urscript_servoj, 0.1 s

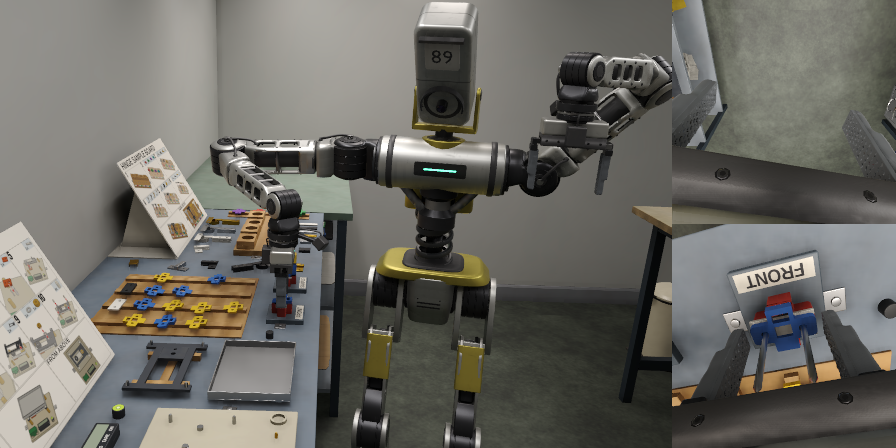R joints 82 82 -95 131 -100 81 -53, 308 -313 48, 0 0 -100, 98 22 0, 64. L joints -9 136 38 110 -39 92 -139, 326 238 351, 0 0 -100, 0 100 0, 110. Torso joints 428. Base. Camera 1494 40 595, -94 -19 -29, -21 98 4
servoj([1.4225, 1.4395, -1.6615, 2.2875, -1.7492, 1.4055, -0.9273]) # right
rq_move(107) # right
servoj([-0.1624, 2.3809, 0.6689, 1.9249, -0.6872, 1.5994, -2.4197]) # left
rq_move(0) # left
set_torso([0.428])
set_base([0.000, 0.000, 0.0000])

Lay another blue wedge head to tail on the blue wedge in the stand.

servoj([1.4258, 1.4532, -1.6562, 2.2804, -1.7406, 1.4090, -0.9492]) # right
